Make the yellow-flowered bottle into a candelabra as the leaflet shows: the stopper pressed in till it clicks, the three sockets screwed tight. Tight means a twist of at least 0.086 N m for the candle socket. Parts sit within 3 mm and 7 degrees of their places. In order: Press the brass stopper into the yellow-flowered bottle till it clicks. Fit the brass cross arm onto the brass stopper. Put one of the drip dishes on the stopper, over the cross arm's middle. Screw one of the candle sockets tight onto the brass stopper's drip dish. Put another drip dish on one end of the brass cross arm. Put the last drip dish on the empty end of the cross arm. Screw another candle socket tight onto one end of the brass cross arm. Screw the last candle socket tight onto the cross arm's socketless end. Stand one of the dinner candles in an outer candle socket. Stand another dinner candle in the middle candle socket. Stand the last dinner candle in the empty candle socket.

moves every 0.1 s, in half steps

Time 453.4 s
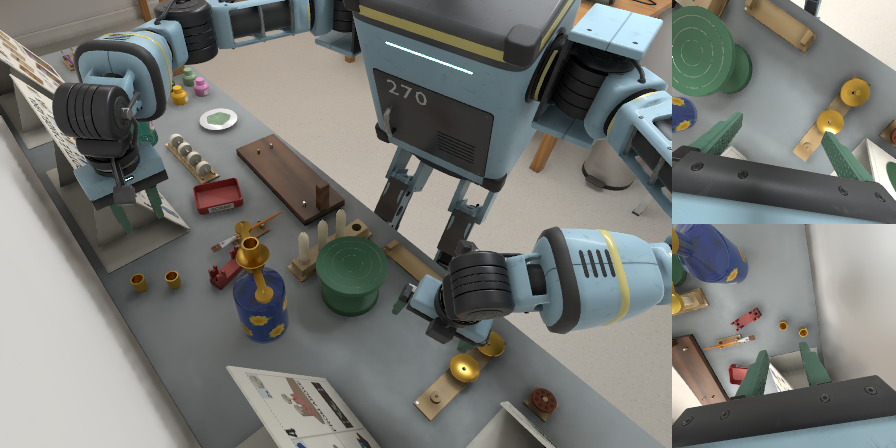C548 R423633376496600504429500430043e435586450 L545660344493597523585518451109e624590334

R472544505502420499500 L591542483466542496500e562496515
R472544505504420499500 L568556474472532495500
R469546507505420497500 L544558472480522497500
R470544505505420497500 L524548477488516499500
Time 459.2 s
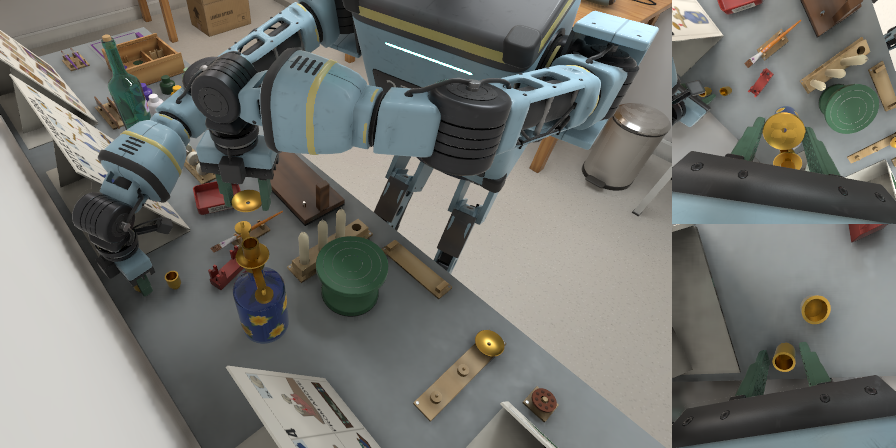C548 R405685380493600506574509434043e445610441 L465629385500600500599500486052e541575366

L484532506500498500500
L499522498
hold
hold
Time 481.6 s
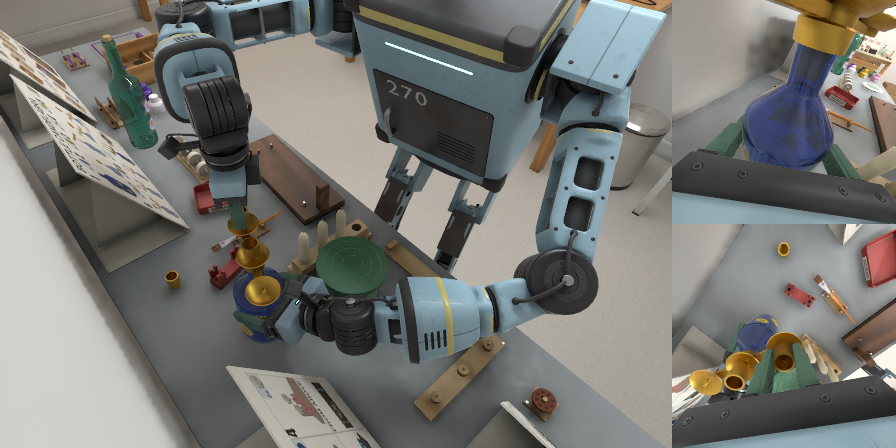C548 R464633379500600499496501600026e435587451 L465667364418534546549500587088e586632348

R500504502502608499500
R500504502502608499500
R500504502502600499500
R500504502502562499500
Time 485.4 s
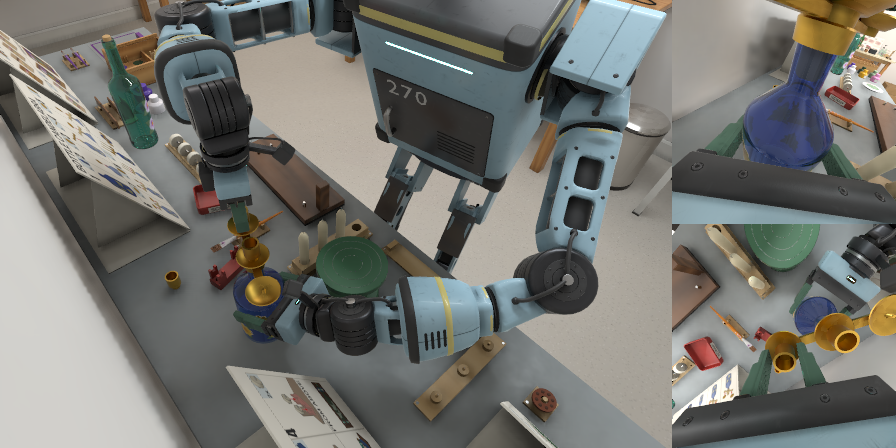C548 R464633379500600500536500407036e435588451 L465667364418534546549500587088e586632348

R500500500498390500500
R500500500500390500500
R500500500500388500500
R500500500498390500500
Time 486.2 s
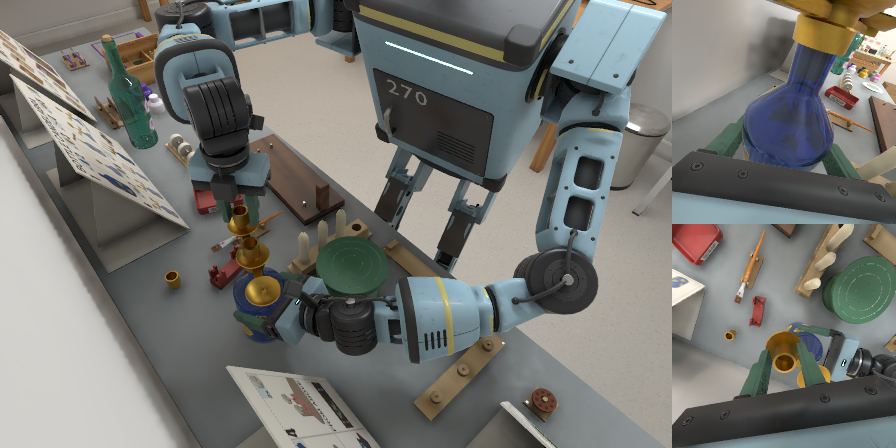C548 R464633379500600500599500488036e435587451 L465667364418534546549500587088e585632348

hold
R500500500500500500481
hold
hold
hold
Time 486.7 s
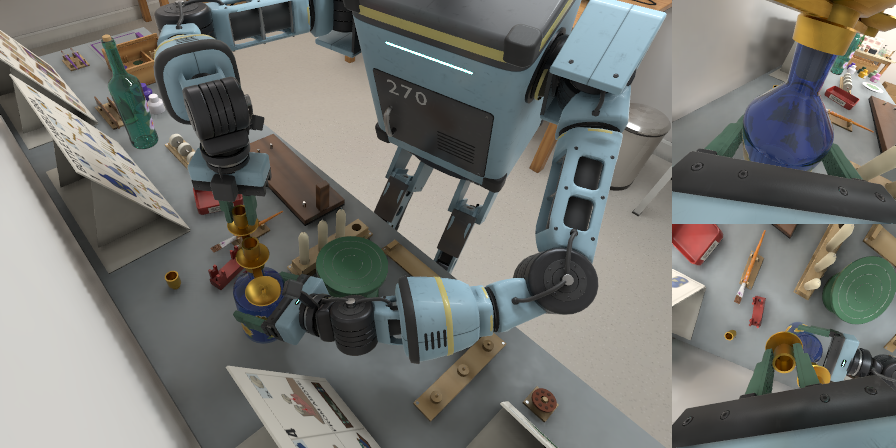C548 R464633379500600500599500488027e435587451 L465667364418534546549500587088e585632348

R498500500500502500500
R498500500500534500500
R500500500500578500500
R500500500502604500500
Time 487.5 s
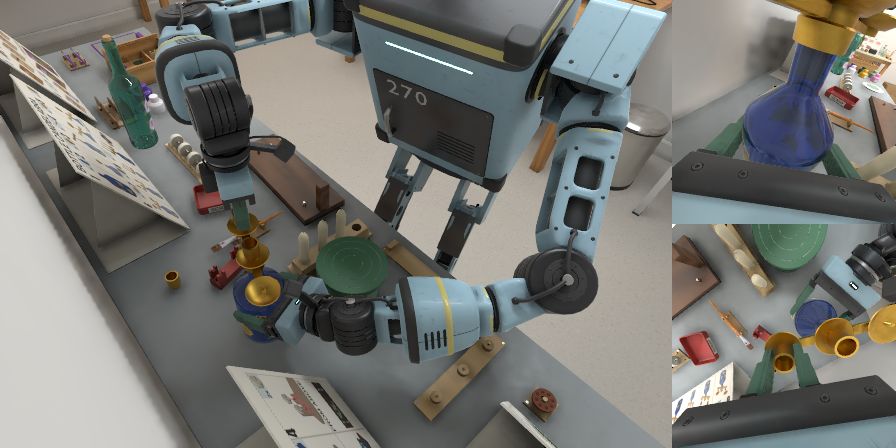C548 R464633379500600499524500403027e435588451 L465667364418534546549500587088e585632348

R498500501502612499500
R500500502502610500500e500494500
R500500502504610501500
R500500502504612499500
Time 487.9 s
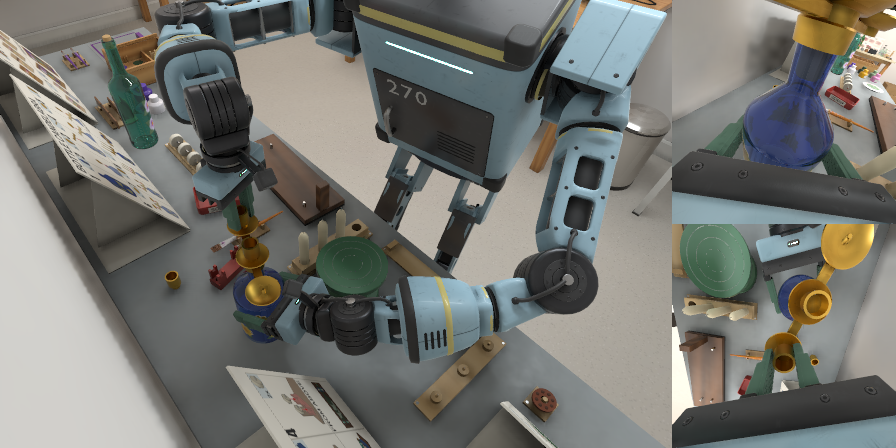C548 R464633379500600499444499417027e435588451 L465667364418534546549500587088e585632348

R500500502502612499500
R500500502502610499500
R500500502504610499500
R500500502504610499500
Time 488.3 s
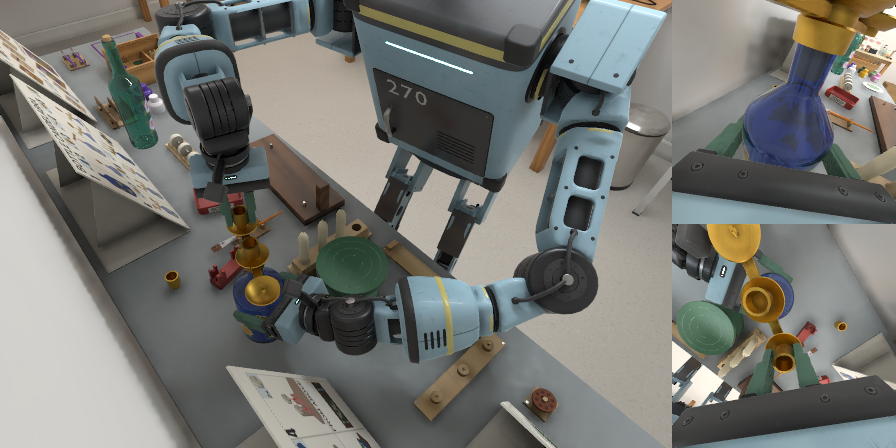C548 R464633379500600499401500486027e435588451 L465666364418534546549500587088e585632348

R501500502504612499500e500494500
R501500502502612499500
R501500502502610499500
R501500502502610499500
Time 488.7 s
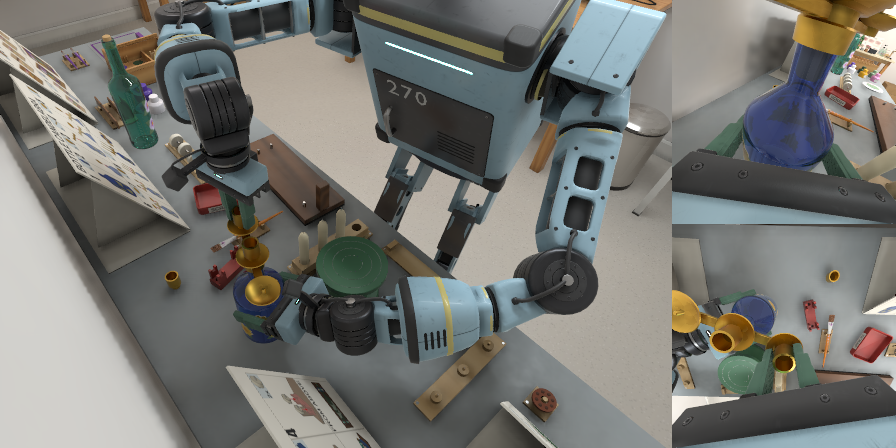C548 R464633379499600499423500564027e435587451 L465667364418534546550500587088e585632348

R501500502502612499500
R501500502502612499500
R501500502503610497500
R502502500503610497500
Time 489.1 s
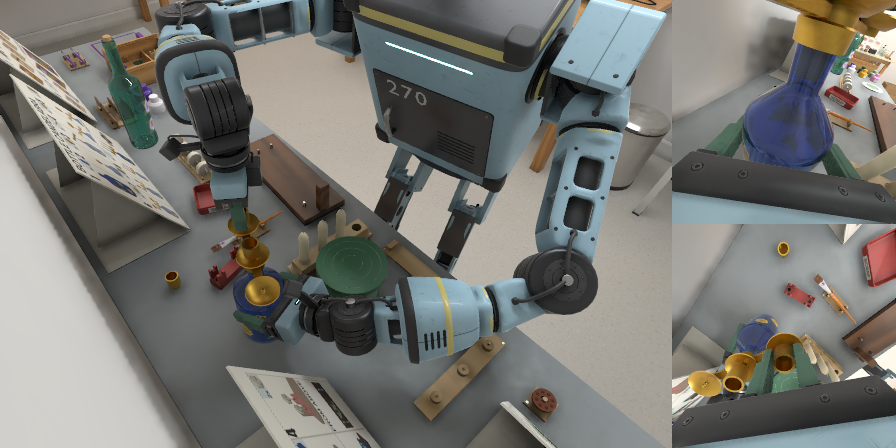C548 R464633379500600499496501600027e435588451 L465667364418534547550500587088e585632348

R500502500502610499500e500494500
R500502500502610499500
R500502500502610499500
R500502500502578499500
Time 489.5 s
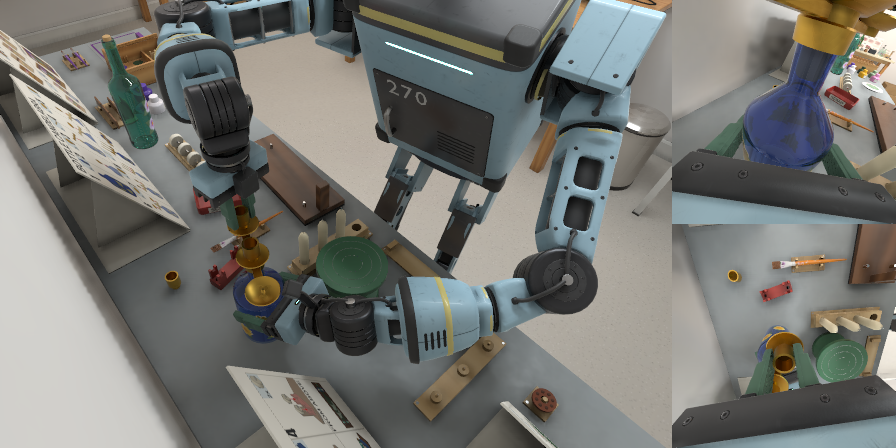C548 R464633379500600499569501572027e435587451 L465667364418534547550500587088e585632348

R500502500502534499500
hold
hold
R500502500502500500510
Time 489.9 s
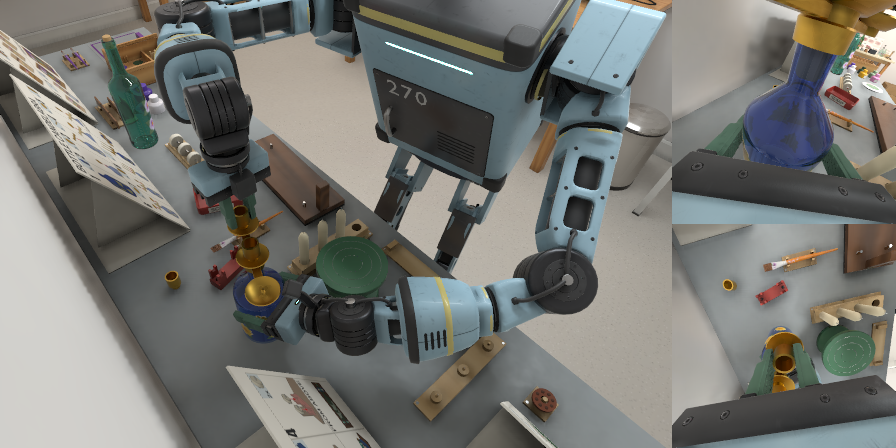C548 R464633379500600499575501567027e435587451 L465667364418534546549500587088e585632348

hold
hold
hold
R502498500500498498500
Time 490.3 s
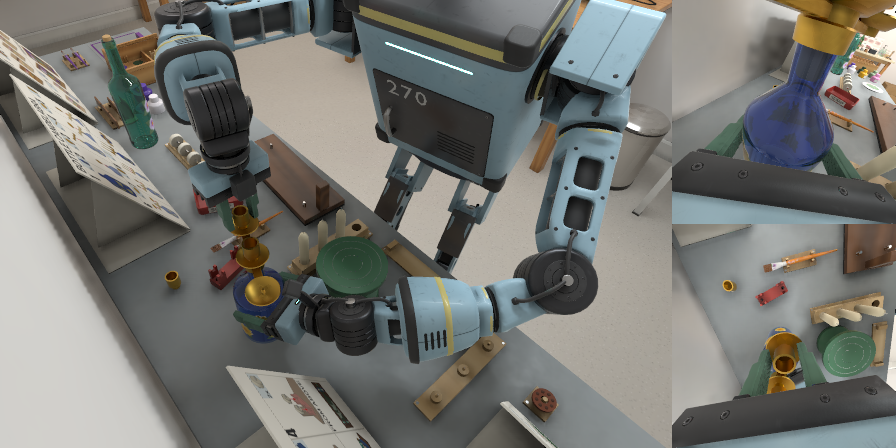C548 R464634379500600500575500567037e435587451 L465667364418534546549500587088e585632348

R500498500500466498500
R500500500498422500500
R500500500498396500500
R500500500498390500500
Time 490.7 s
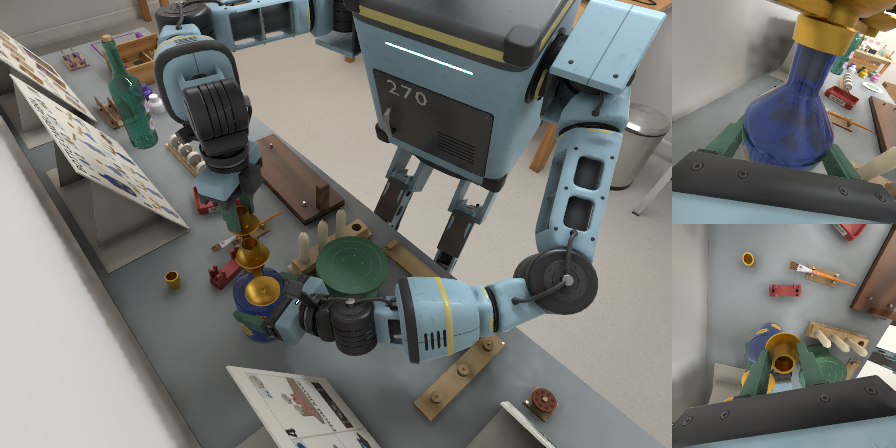C548 R464634379500600500525500597037e435588451 L465667364418534546549500587088e585632348

R500500500498390500500
R500500500498388501500
R500500500498388501500
R500500500498390500500e500494500
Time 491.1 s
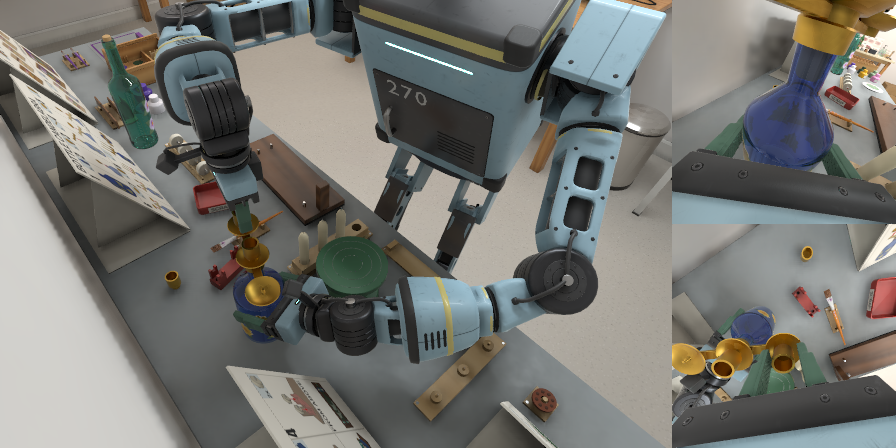C548 R464634379500600500445500583037e435588451 L465667364418534546549500587088e585632348

R500500500498390500500
R500500500498388500500
R500500500498388500500
R500500500498390500500
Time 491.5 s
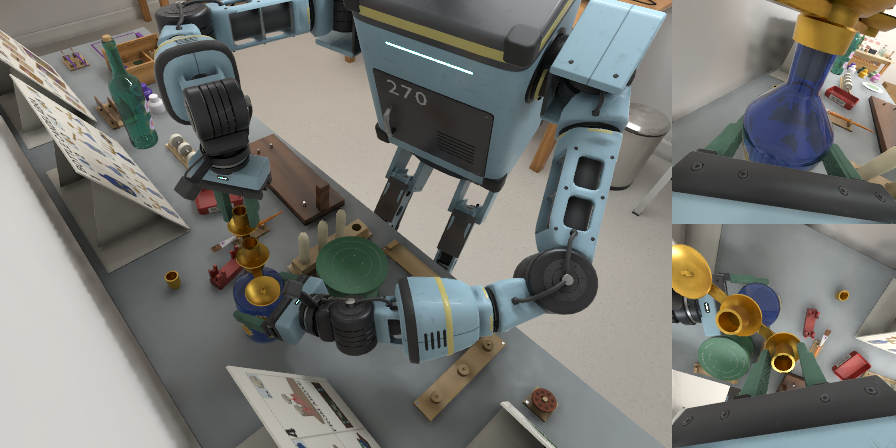C548 R464634379500600500401500515037e435588451 L465667364418534546549500587088e585632348

R500500500498390500500
R500500500498390500500
R500500500498390500500
R500500500498388500500
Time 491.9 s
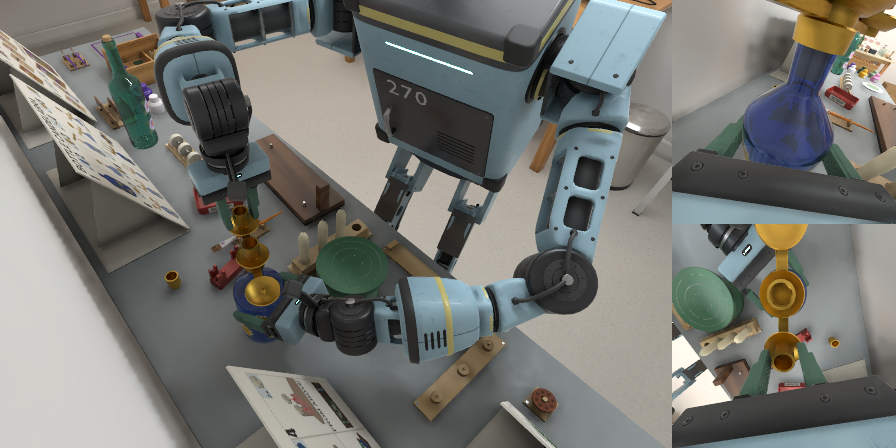C548 R464634379500600500423500437037e435588451 L465667364418534546549500587088e585632348

R500500500498388500500e500494500
R500500500498390500500
R500500500498390500500
R500500500498388501500
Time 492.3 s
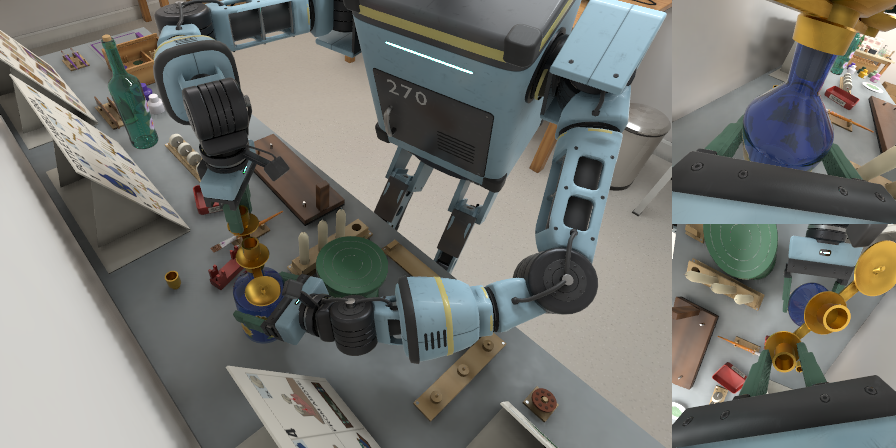C548 R464634379500600500495500400037e435588451 L465667364418534546549500587088e585632348

R500500500498388501500
R500500500500390500500
R500500500500390500500
R500500500498390500500
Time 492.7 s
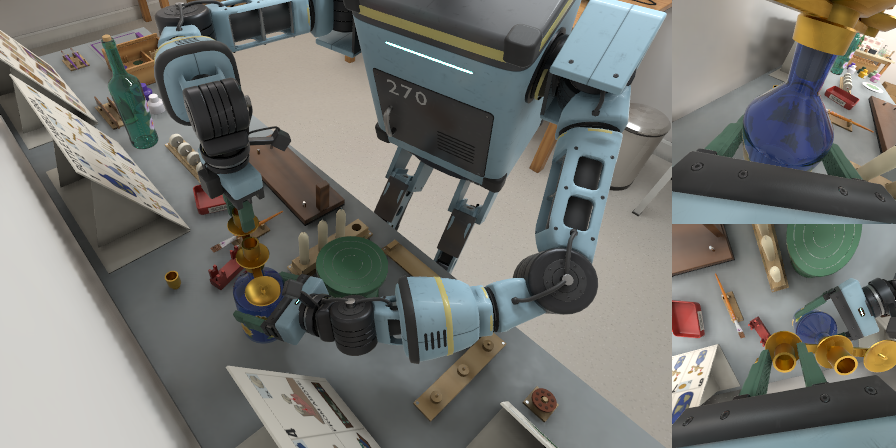C548 R464634379500600500571500429037e435588451 L465667364418534546549500587088e585632348

R500500500498388500500
R500500500498390500500e500494500
R500500500500422500500
R500500500500468500500
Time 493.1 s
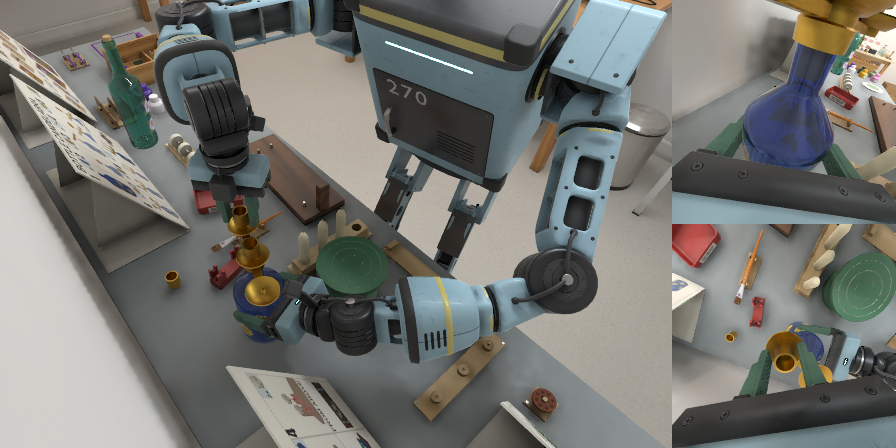C548 R464634379500600500599500488037e435588451 L465667364418534546549500587088e585632348

R500500500500494500500
R500500500
R500500500500500500481
hold
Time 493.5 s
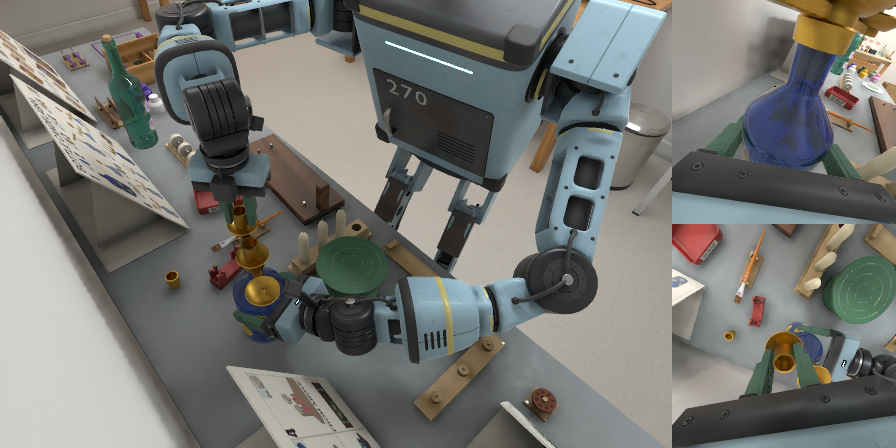C548 R464634379500600500599500488027e435588451 L465666364418534546549500587088e585632348

R500500500
hold
R500500500500502500500
R500500500500534500500
R500500500500578500500
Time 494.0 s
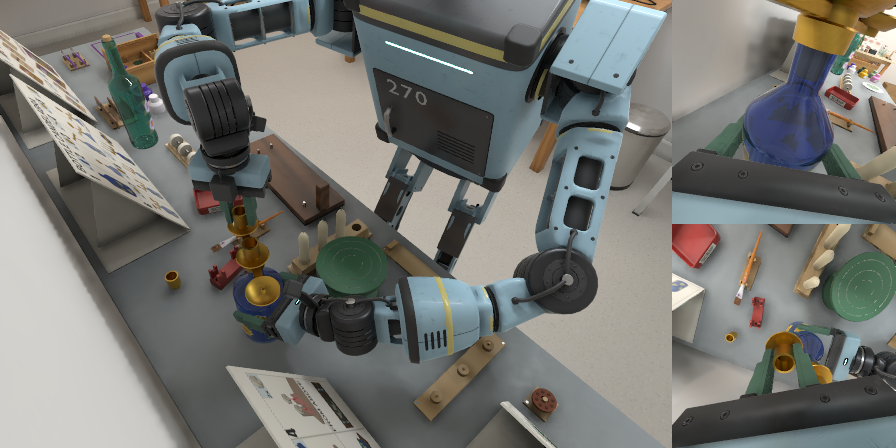C548 R464634379500600500598500478027e435588451 L465667364418534546549500587088e585632348

R500500500502604500500
R500500500502610500500
R500500500502610500500
R500500500502610500500
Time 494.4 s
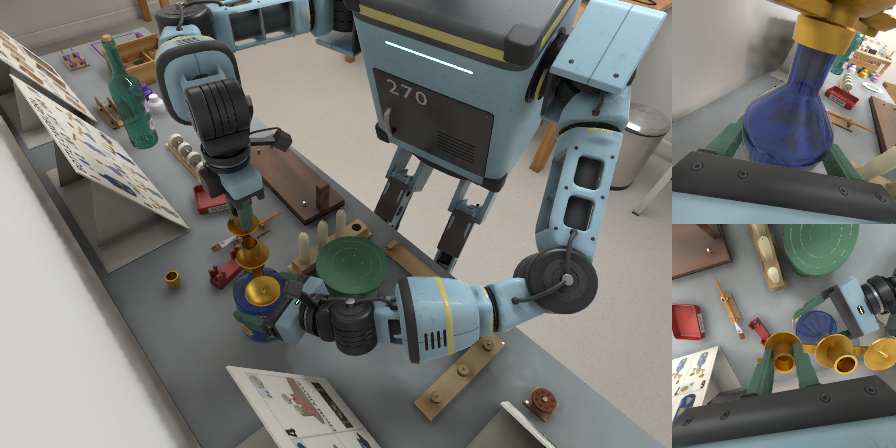C548 R464634379500600500552500415027e435588451 L465667364418534546549500587088e585632348

R500500500502610499500
R500500502502612499500e500494500
R500500502502612500500
R500500502502610500500
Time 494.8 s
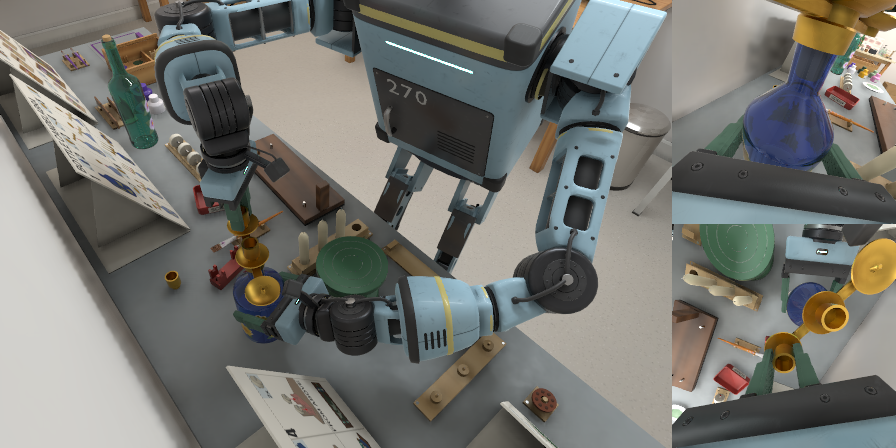C548 R464634379500600499472499404026e435588451 L465667364418534546549500587088e585632349

R500500502502610499500
R500500502504612499500
R500500502504612499500
R500500502502610499500
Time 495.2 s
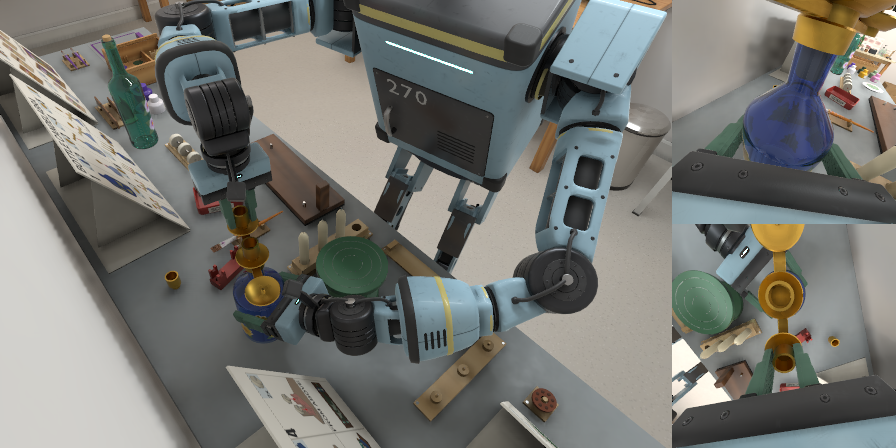C548 R464634379500600499410499457026e435588451 L465667364418534546549500587088e585632348

R500500502502610499500
R500500502504612499500e500494498
R501500502504612499500
R501500502502610499500
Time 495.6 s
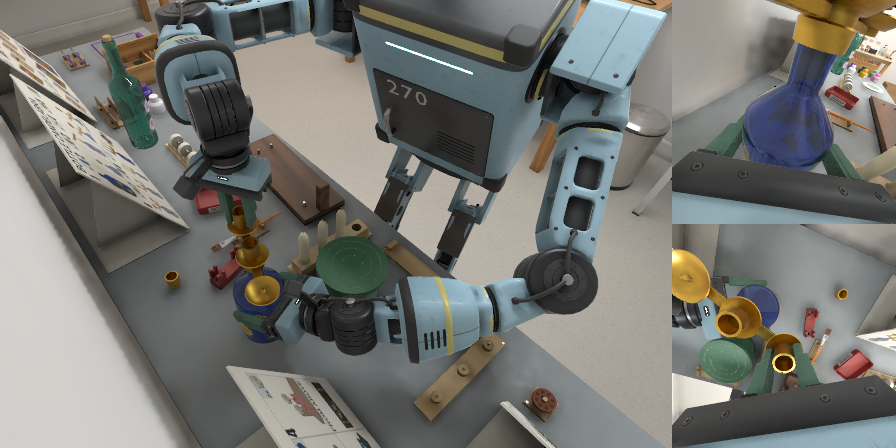C548 R464634379500600500407500538026e435587451 L465666364418534546549500587088e585632348

R500500500502610499500
R500500500502610499500
R500500502502612499500
R500500502502612500500
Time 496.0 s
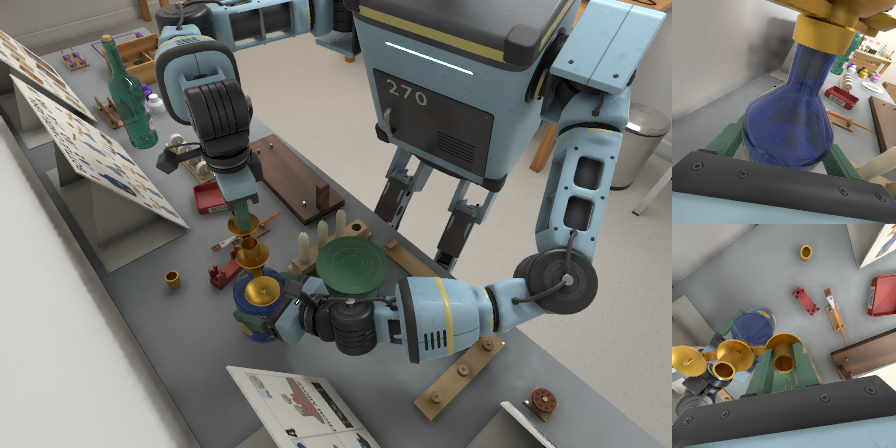C548 R464634379500600499466501594026e435588451 L465667364418534546549500587088e585632348

R500500500502610500500
R500502500502610499500e500494498
R500502500502612499500
R500500500504610499500
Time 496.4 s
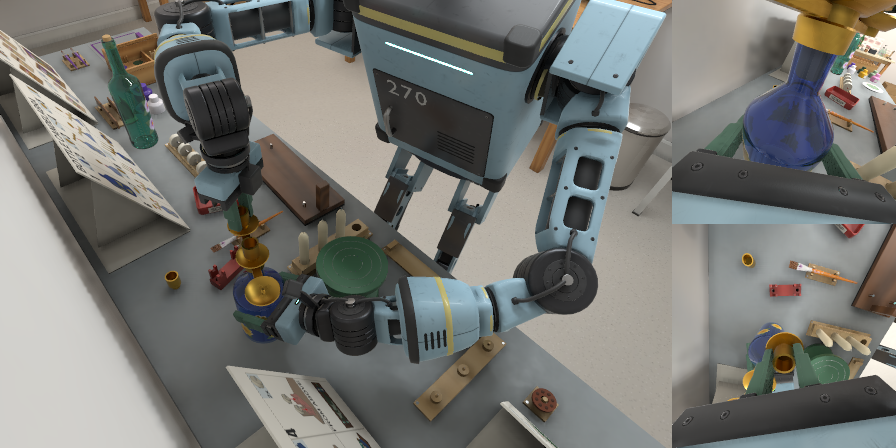C548 R464634379500600499547501588026e435587451 L465667364418534546549500587088e585633348

R500500500502578499500
hold
R500502500502506500500
hold
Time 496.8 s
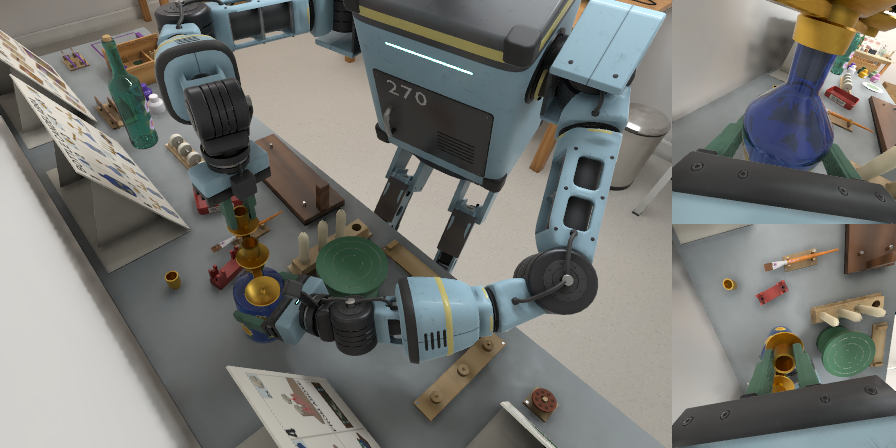C548 R464634379500600499574501567026e435587451 L465667364418534546549500587088e585633348

R500502500502500499510
hold
hold
R500498500500500500500
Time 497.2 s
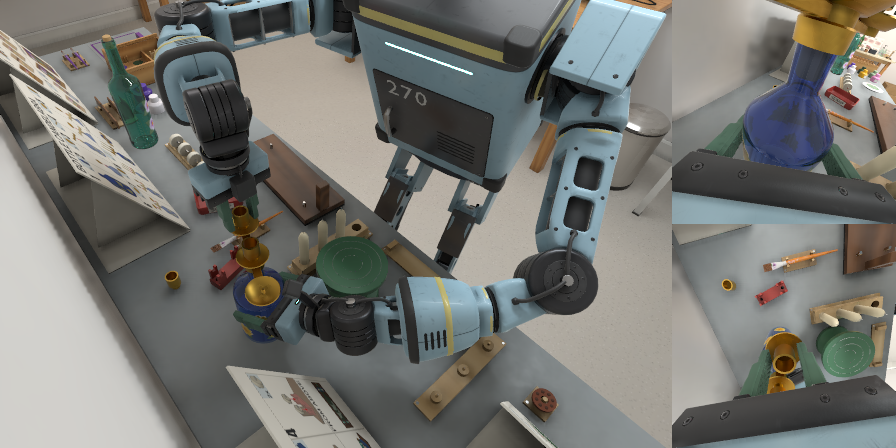C548 R464634379500600500574500567036e435588450 L465667364418534546549500587088e586633348

hold
R500500500498468500500
R500500500498422500500
R500500500498396500500
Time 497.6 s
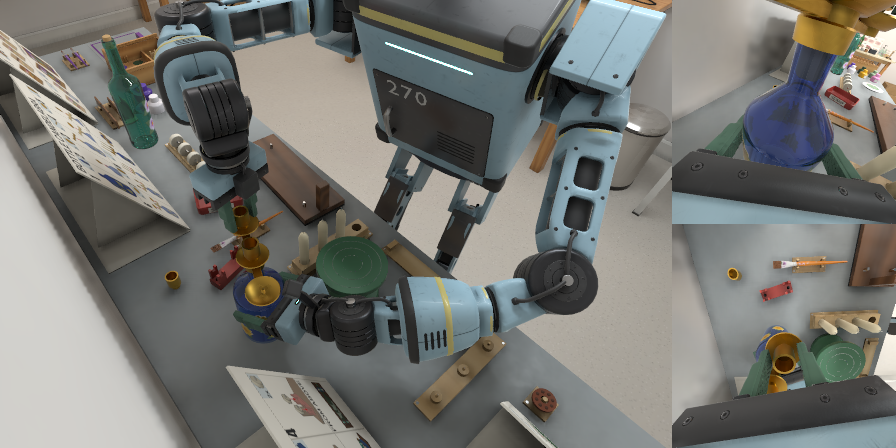C548 R464634379500600500553500585036e435588451 L465667364418534546549500587088e586633348

R500500500498392500500
R500500500498390501500
R500500500498390501500
R502500500500390500500
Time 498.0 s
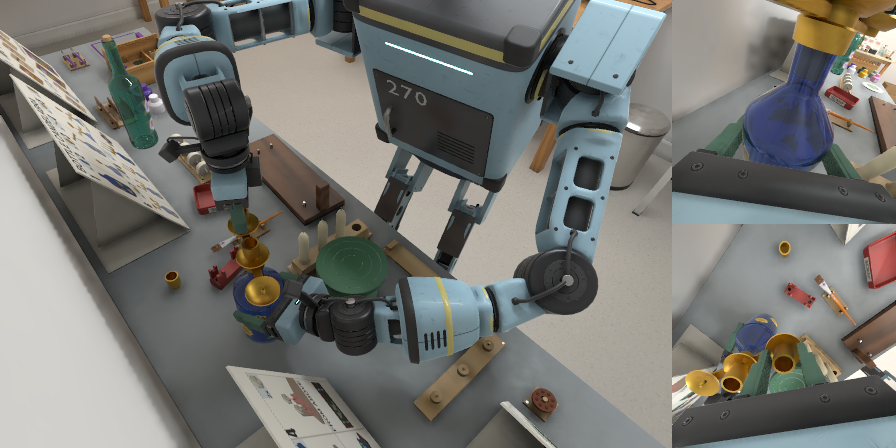C548 R464634379500600500474500597036e435588451 L465667364418534546549500587088e585633348

R502500500500390500500e500494502
R500500500498390500500
R498500500498392500500
R500500500498392500500
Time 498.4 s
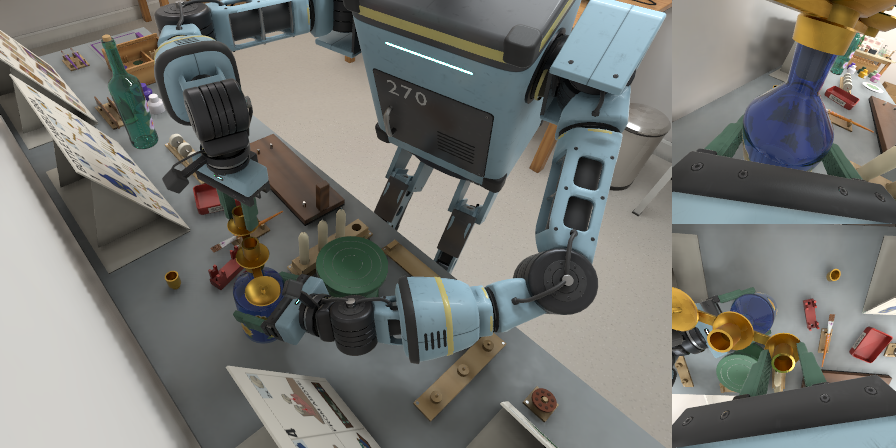C548 R464634379500600500411500547036e435588451 L465667364418534546549500587088e585633348

R500500500498390500500
R500500500498390500500
R500500500498390500500
R500500500498390500500
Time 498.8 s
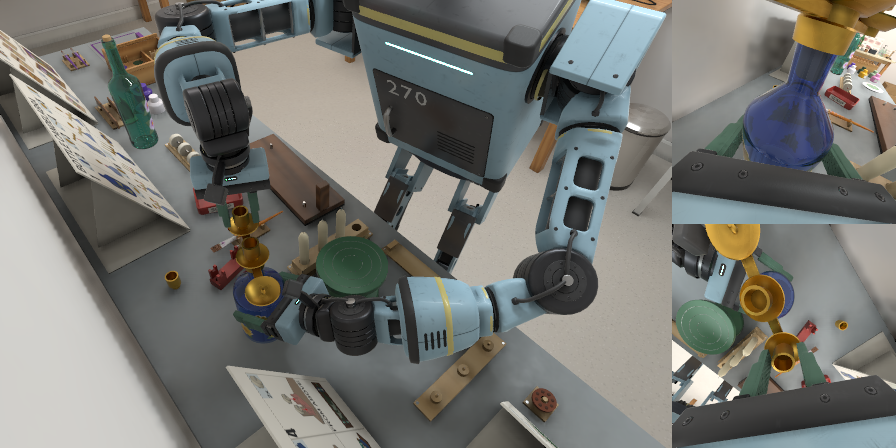C548 R464634379500600500406500466036e435588451 L465667364418534546549500587088e585633348

R500500500498390500500
R500500500498390500500e500494500
R500500500498390500500
R500500500498390500500
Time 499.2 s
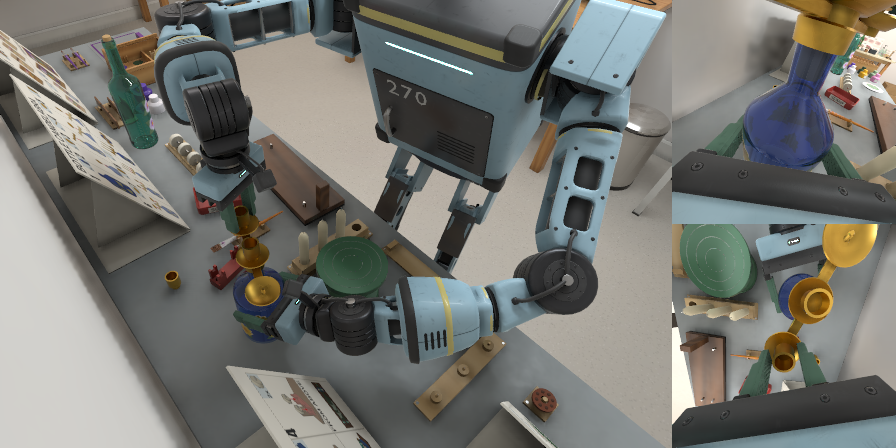C548 R464634379500600500461500408036e435588451 L465667364418534546549500587088e585632348

R500500500498390500500
R500500500498392500500
R500500500498392500500
R500500500500390502500
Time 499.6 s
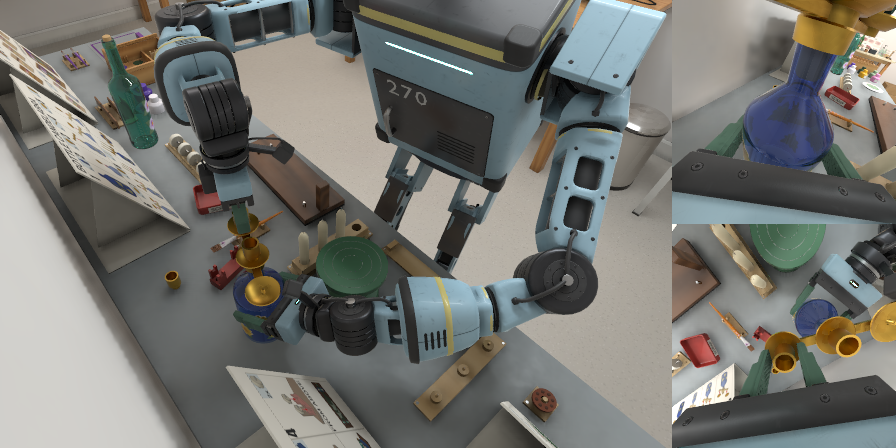C548 R464634379501600500541499409036e435588451 L465667364418534546549500587088e585632348

R500500500498390501500
R500500500498390500500e500494500
R500500500500390500500
R500500500500390500500
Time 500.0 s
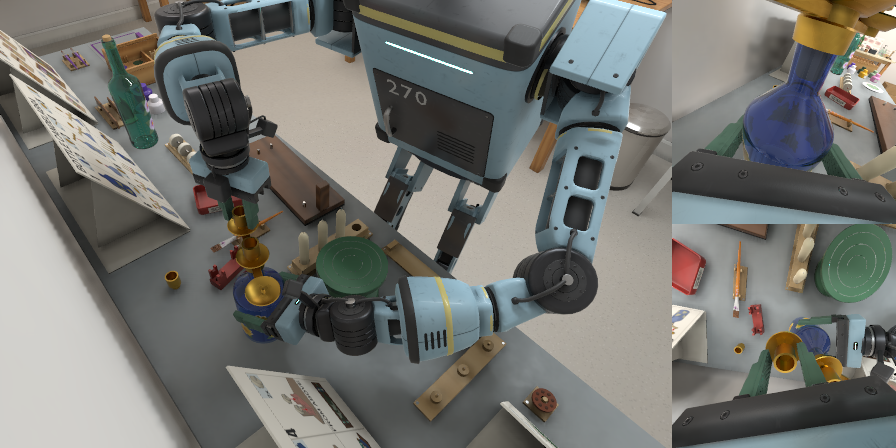C548 R464634379500600500595500469036e435588451 L465667364418534546549500587088e585632348

R500500500498392500500
R500500500498424500500
R500500500500468500500
hold
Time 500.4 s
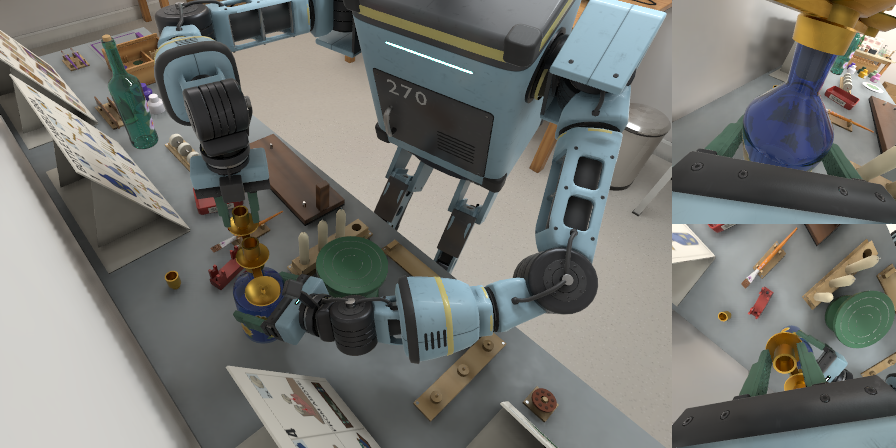C548 R464634379500600500597500523036e435588451 L465667364418534546549500587088e585632348

R500500500500500500500
R500500500500500500481
hold
hold
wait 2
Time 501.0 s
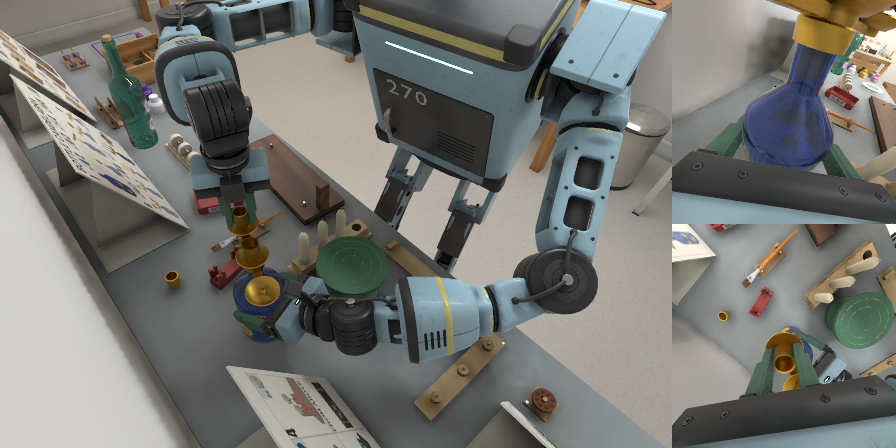C548 R464634379500600500597500524027e435588451 L465667364418534546549500587088e585632348

hold
R500500500500502500500
R500500500500534500500
R500500500500580500500
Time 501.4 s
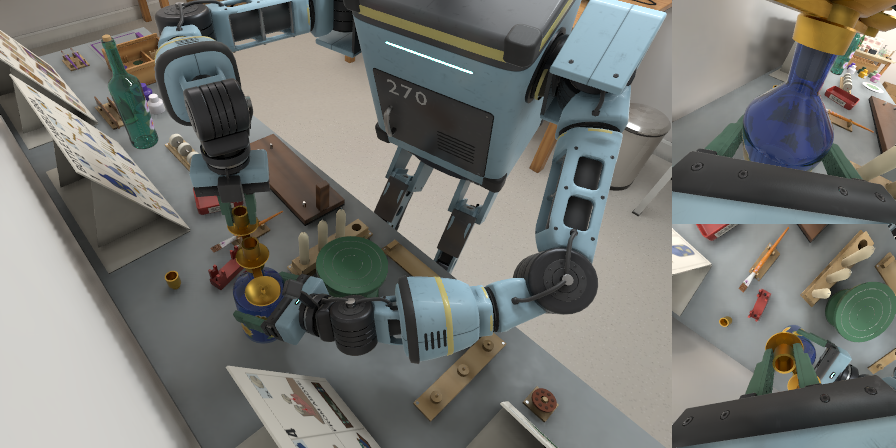C548 R464634379500600500600500505027e435588451 L465667364418534546549500587088e585632348

R500500500502608500500
R500500500502616500500
R500500500502616500500e500494500
R500500500502614499500
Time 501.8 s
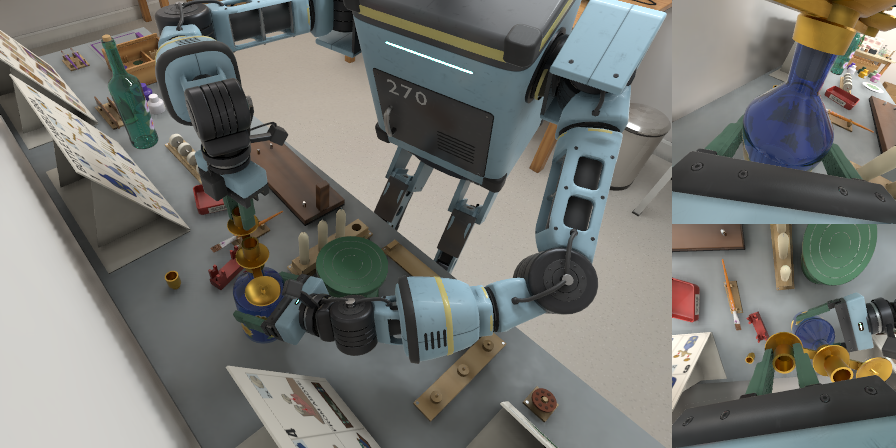C548 R464634379500600500569500428026e435588451 L465667364418534546549500587088e585632348

R500500500502616499500
R500500500502616500500
R500502500502616500500
R500502502502616499500
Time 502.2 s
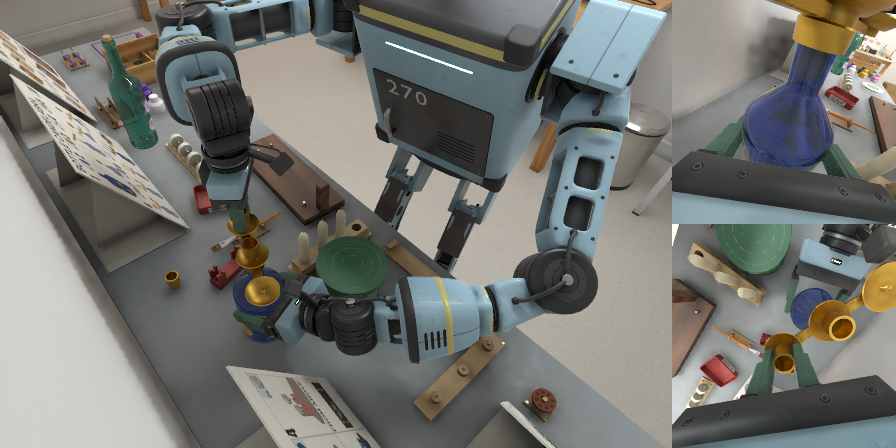C548 R465634379500600499489499401026e435588451 L465667364418534546549500587088e585632348

R500502502502616499500
R500500502504614499500
R500500502504614499500e500494498
R500502502504616499500
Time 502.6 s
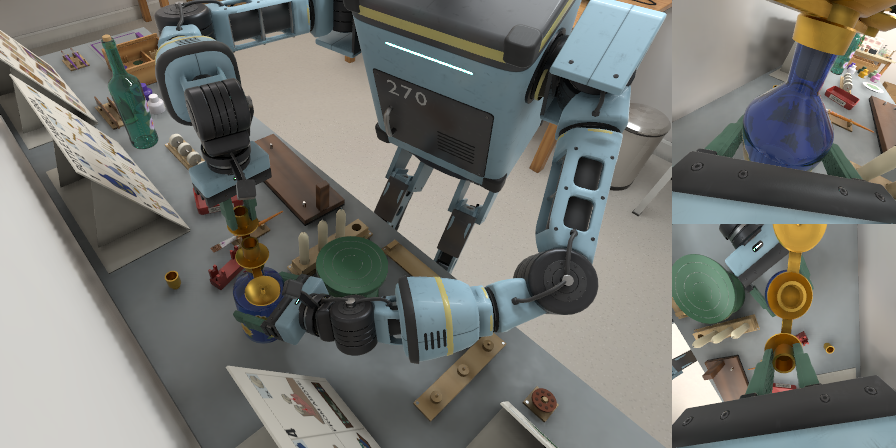C548 R464634379500600499417499444026e435588451 L465667364418534546549500587088e585632348

R500502502504616499500
R500502502504616499500
R500502502502616499500
R501502502502616499500
